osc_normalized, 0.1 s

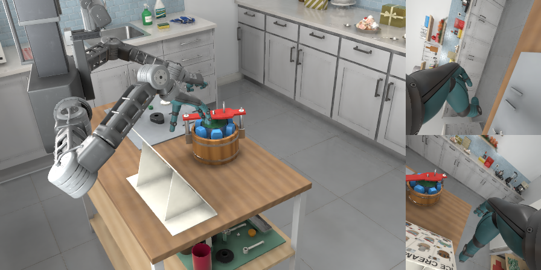R 401 -400 394, 0 0 -100, 98 17 0, 96, tips 15 -12 123, 21 106 124, 4 106 125, -13 107 122. L 639 372 148, 15 56 -82, -99 11 -11, 18, tips 17 -23 107, 17 -70 108, 7 -44 74, -10 -40 66. Base. Camera 140 -1526 1035, 23 83 -51, 95 -29 -6

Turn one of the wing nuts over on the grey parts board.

[0.000, 0.000, 0.000, 0.000, 0.000, 0.000, -1.00, 0.000, 0.000, 0.000, 0.000, 0.000, 0.000, 0.000, 0.000, 0.000, 0.000, 0.000, 0.000, -0.032, 0.144, -0.039, 0.061, -0.013, 0.014, 0.62, 0.000, 0.000, 0.000, 0.000, 0.000, 0.000, 0.000, 0.000, 0.000, 0.000, 0.000, 0.000, 0.000, 0.000, 0.000]
